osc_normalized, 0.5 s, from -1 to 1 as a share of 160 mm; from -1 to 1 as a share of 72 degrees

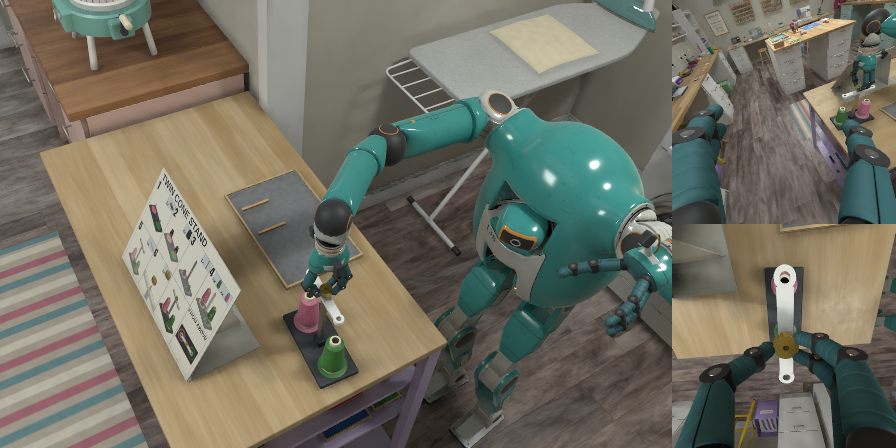R 607 -107 1046, -1 -1 -100, -99 11 0, 18, tips 0 -18 145, 12 18 146, -12 17 146. L 355 298 1313, 90 -24 -38, -35 -89 -28, 126, tips 0 75 145, 12 -74 147, -12 -74 147. Base. Camera 1137 537 2207, -43 -51 -75, -81 58 7

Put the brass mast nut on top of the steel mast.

[-0.003, -0.013, -0.071, 0.000, 0.000, 0.000, 0.95, 0.000, 0.000, 0.000, 0.000, 0.000, 0.000, 0.000, 0.000, 0.000, 0.000, 0.000, 0.000, 0.000, 0.000, 0.000, -1.00, 0.000, 0.000, 0.000, 0.000, 0.000, 0.000, 0.000, 0.000, 0.000, 0.000, 0.000, 0.000]
